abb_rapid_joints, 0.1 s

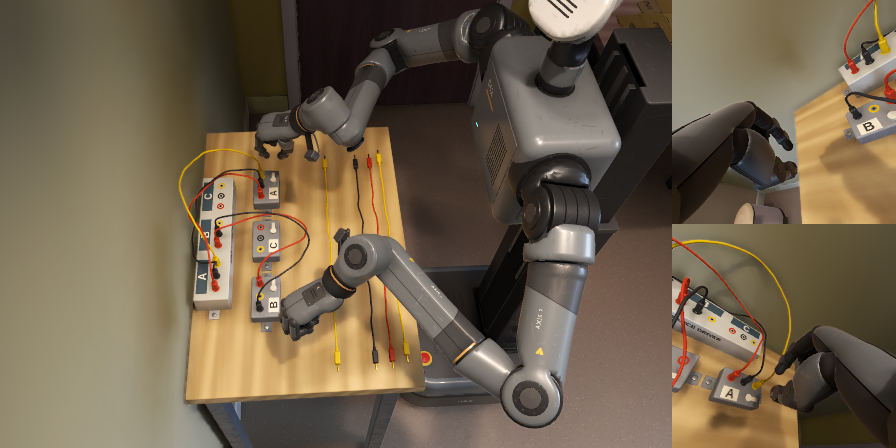R joints 39 40 -50 119 12 -104 73, 559 -131 167, 6 -17 -98, 96 -28 11, 6, tips 17 31 124, 25 62 125, 6 44 75, -13 40 66. L joints 11 63 -32 133 14 -88 70, 508 284 142, 7 17 -98, -94 -31 -12, 6, tips 17 -31 123, 25 -62 125, 6 -44 75, -13 -40 67. Torso joints 661. Base. Camera 480 724 1187, -4 -54 -84, -100 6 1
T_ROB_R: MoveAbsJ [38.7,40.2,-50.1,119.0,12.2,-104.1,73.0], vmax, fine, tool0;
T_ROB_R: g_MoveTo 5.9;
T_ROB_R: Set_thumb [17.2,30.7,123.5];
T_ROB_R: Set_index [24.9,62.5,125.1];
T_ROB_R: Set_middle [5.6,43.7,74.6];
T_ROB_R: Set_ring [-13.1,40.3,66.4];
T_ROB_L: MoveAbsJ [11.0,63.2,-31.7,133.2,13.6,-87.7,70.0], vmax, fine, tool0;
T_ROB_L: g_MoveTo 5.8;
T_ROB_L: Set_thumb [16.7,-30.7,123.3];
T_ROB_L: Set_index [24.9,-62.2,124.7];
T_ROB_L: Set_middle [5.6,-43.7,74.9];
T_ROB_L: Set_ring [-13.1,-40.3,66.7];
Set_torso [661.3];
Set_base [0.0,0.0,0.0];

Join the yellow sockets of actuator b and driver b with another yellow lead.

T_ROB_R: MoveAbsJ [37.0,44.4,-54.6,119.8,7.8,-104.2,69.8], vmax, fine, tool0;
T_ROB_R: g_MoveTo 5.8;
T_ROB_R: Set_thumb [17.8,30.5,123.4];
T_ROB_R: Set_index [24.4,63.2,125.1];
T_ROB_R: Set_middle [5.6,43.7,73.7];
T_ROB_R: Set_ring [-13.3,40.2,66.5];
T_ROB_L: MoveAbsJ [11.4,64.2,-38.9,133.6,5.1,-91.1,68.9], vmax, fine, tool0;
T_ROB_L: g_MoveTo 6.0;
T_ROB_L: Set_thumb [16.2,-30.9,123.3];
T_ROB_L: Set_index [24.8,-62.2,124.7];
T_ROB_L: Set_middle [5.6,-43.8,74.3];
T_ROB_L: Set_ring [-13.2,-40.4,66.2];
Set_base [-0.1,0.0,0.0];
